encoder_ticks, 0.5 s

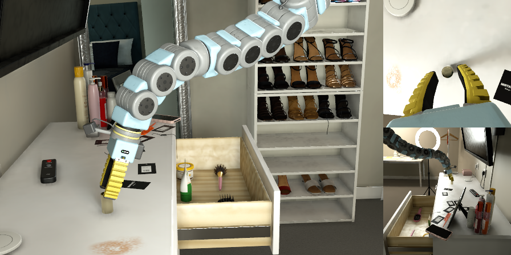R joints -63 16 17 8 15 -22 22, 695 388 248, 34 9 -94, 26 -97 0, 46. Torso joints 543. Base. Camera 524 1504 708, -2 -96 -27, -100 3 -2
1330,2230,2243,2143,2215,1792,2294,46,543,0,0,2048

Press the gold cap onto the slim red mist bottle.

1334,2239,2233,2121,2196,1814,2282,46,543,0,0,2048
